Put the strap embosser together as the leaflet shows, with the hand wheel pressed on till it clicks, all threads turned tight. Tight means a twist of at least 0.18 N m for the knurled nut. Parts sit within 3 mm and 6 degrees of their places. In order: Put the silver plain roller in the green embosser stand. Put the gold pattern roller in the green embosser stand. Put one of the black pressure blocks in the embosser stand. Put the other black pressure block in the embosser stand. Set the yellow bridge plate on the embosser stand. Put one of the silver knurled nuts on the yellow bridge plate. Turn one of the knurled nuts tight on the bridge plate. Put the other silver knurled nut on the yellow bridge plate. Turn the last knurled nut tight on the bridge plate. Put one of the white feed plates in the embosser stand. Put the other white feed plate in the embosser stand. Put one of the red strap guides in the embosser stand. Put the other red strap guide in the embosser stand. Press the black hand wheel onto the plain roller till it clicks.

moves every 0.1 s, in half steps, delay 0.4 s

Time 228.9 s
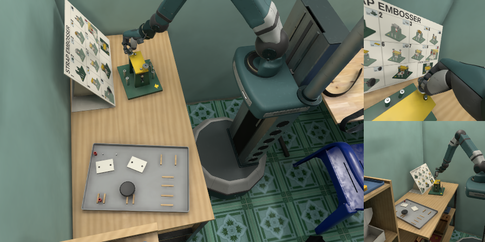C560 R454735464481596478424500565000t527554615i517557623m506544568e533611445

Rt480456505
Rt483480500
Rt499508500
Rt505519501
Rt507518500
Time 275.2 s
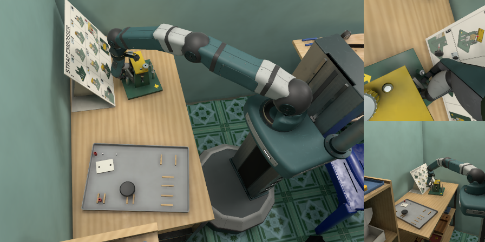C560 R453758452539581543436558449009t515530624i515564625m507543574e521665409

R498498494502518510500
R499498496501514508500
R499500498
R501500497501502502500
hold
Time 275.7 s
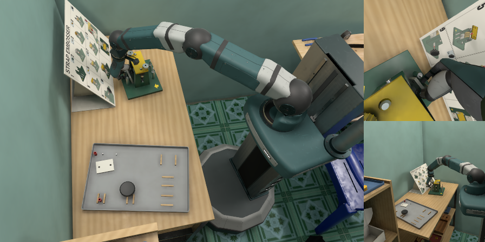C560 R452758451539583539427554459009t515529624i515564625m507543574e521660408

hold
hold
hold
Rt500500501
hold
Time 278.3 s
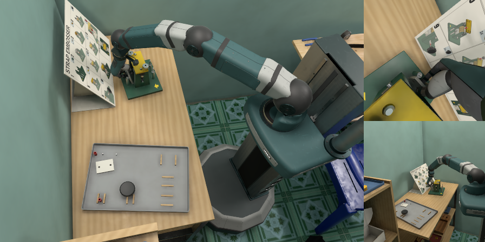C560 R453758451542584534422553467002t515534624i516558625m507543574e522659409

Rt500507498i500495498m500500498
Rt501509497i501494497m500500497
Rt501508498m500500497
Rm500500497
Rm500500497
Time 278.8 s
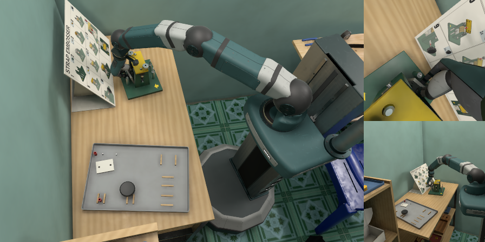C560 R452758451542584534422553466001t515533624i516555625m507543574e522659409

Rm500500497
Rt500507498m500500497
hold
Rt500509497i501492497m500500497
R501498497m500500497
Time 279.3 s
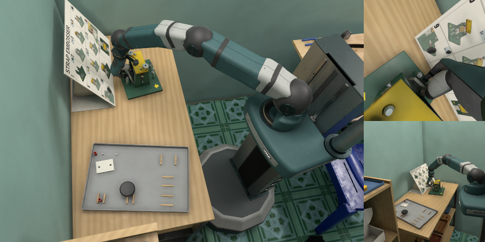C560 R453758451542584534422553467000t515535624i516555625m507543569e522659409

R502496495i502491497m500500497
R503496490m500501498
R503496490500498500500
R502494493
R500490496
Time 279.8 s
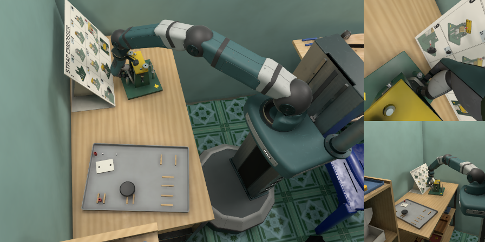C560 R453757451542584534422553467000t515535624i516555625m507544565e522659409

R499486496
R495484498
R493484498
R492482496500498500500
R492478495
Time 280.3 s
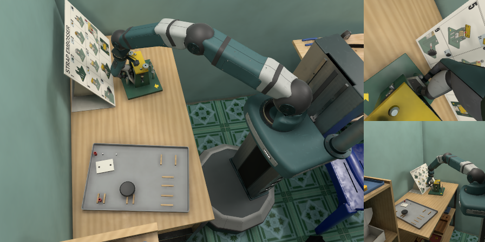C560 R453756449541584535422552466000t515536624i517554625m507545563e522655408

R490476495500498500500
R490476495
R489472493500498500500
R490468491
R491468493500498500500t502508498
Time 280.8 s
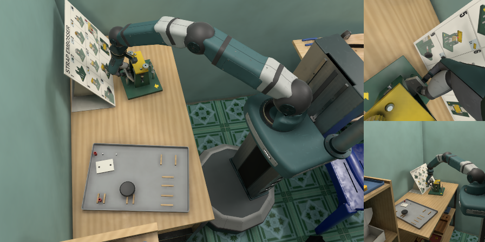C560 R451751449541584535422552465000t515536623i517555625m507545563e522654407

R492472495
R495480498
hold
hold
hold
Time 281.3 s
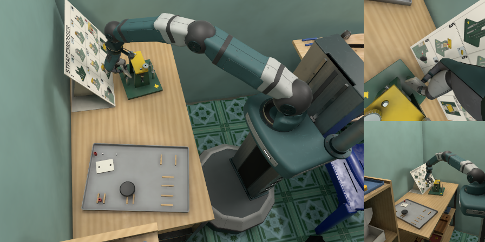C560 R449743447540584536423552464000t515536623i517555625m507545563e522651406

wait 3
R501494497
R502490493500498500500
R508488480501494502500
R513490467503492503500
R521494454503488503500
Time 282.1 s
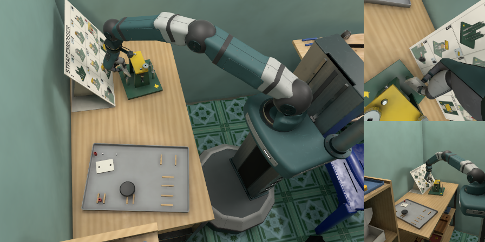C560 R448742447540584536423552464000t515536623i517555625m507545563e522650405

R526498448503486503500
R526504448504486505500
R525510452504488505500
R519526465
R510540481500496500500t503507498
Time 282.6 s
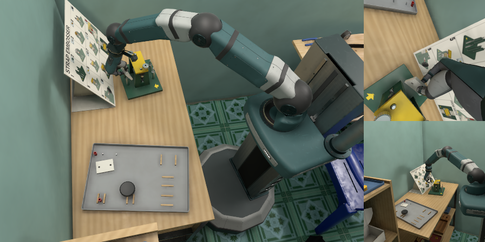C560 R451740439536584540425552459000t515536623i517555625m507545563e524641402

R504550494
R502550499
R503546501
R501540502
R498532501
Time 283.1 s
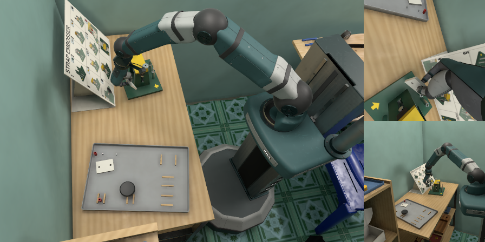C560 R456746431530584544427550454000t516536624i517555625m507545563e525633397

R500522500
R500514500
R501508502
hold
hold
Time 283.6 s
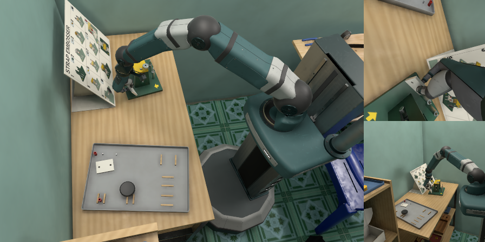C560 R456757431531584544427550454000t516536624i517555625m507545563e522640399

hold
R500500500500502500500
hold
hold
R499502498500496500500
R499502496502492499500
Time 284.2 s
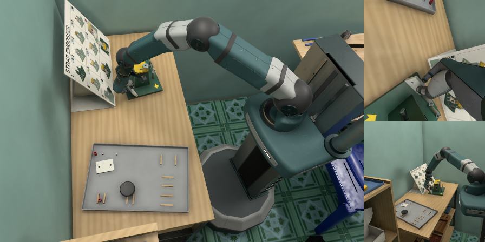C560 R456758431531584544427550455000t516536624i517555625m507545563e522642399

R497502497502490499500
R499502496502490499500t501505498i500493497
R501502497t500502499i500498499
R504500499t500499500i500501500
R504500500t500497500i500503500
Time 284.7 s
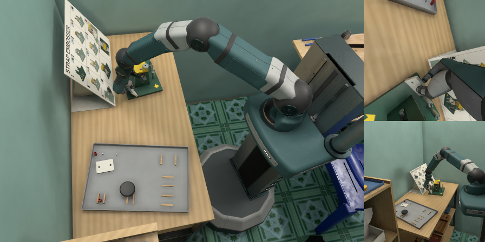C560 R456758431529584546428551453000t516536624i517555625m507545563e522642399

R502500499t500495500i500505500
R499502498t500483501i499518500m500500502
R499504498t500487501i499516500m500499507
R499504498i499511500m500499505
R499504498m499500506
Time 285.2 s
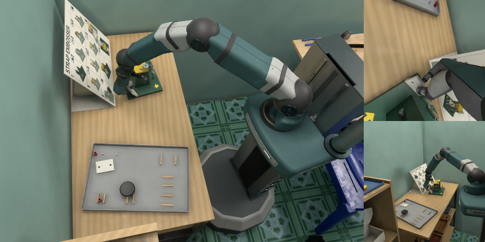C560 R456759431528584547430551450002t516534623i517557625m507545563e522642398

R499504498m499500505
R499506498m500500505
R498506501m500500502
R497508499500498500500m500500501
R497510499
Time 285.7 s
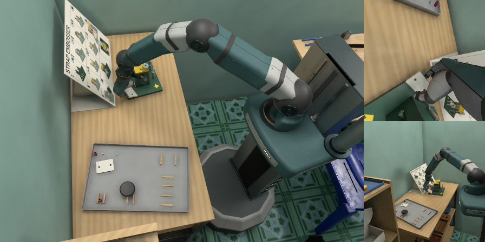C560 R456759430528584547430551450023t516520624i516573625m506544570e521642398

R497512497m500500501
R497512497
R499512496
R499512498
R499510498
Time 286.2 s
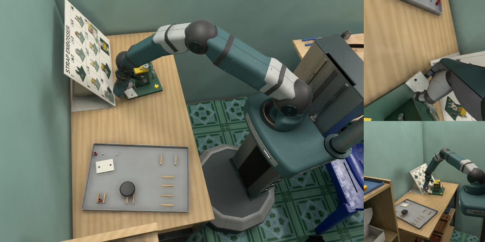C560 R455762430528584547430551450023t516520624i516573625m506543574e521644398

R500510500
R500508500
hold
hold
hold
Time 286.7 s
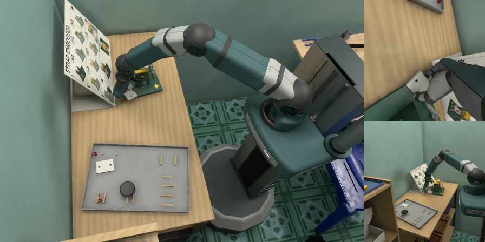C560 R455765429528584547430551450023t516520624i516573625m506543574e520647398

hold
Ri499501500
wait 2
R498498501
R497496499
R497496497500498500500
R493498494
R494500496i500499500
R497504497
R497504497
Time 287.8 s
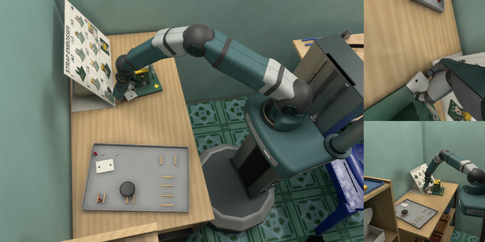C560 R455765429528584547430551450024t516520624i515574625m506544574e520647398

R493502494500498500500
R488498490
R485494488500496500500
R488480490
R491468493501500502500t499494500i500506500
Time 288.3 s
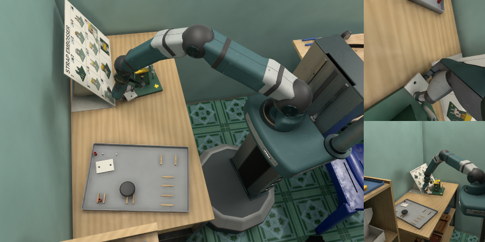C560 R453765428527584548431551449023t516520624i515573625m506544574e519648398

R495468498500510504500t499482500i500518500
R501480502498522507500t500482500i500519500
R503488508497530510500i500513500
R503492509496532512500
R503492508497532514500t500498500
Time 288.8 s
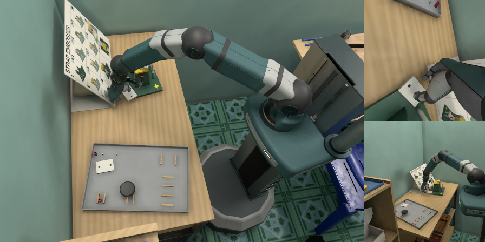C560 R450762426526584548432551448025t515519624i515574625m506544574e519647396

R505494507494534513500
R503494509494534513500
R503494509494534513500
R505496507495532515500
R502498506493532515500
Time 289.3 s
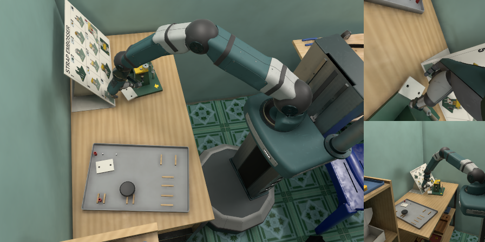C560 R451758427529588539416543465052t515501624i515593625m506544574e521642397

R501502504492532514500
R503504503492532514500
R503504503491532516500
R503504503491532516500
R503504503491530516500
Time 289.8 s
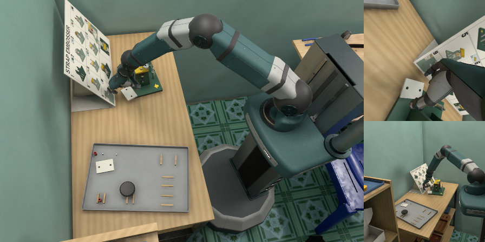C560 R452757429527593525405530491052t515501625i515593625m506544574e523638398

R503504503491530516500
R503504503489530517500
R506504504489530517500
R504504505489530517500
R503504503487530517500
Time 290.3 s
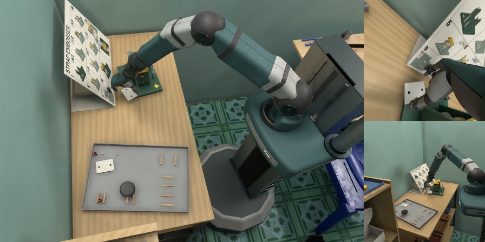C560 R452759429519598510403517517052t515501625i515593625m506544574e525636399

R505506502487530517500
R505504502487528517500
R505504502488524515500
R503504503492518512500
R503504501496510506500
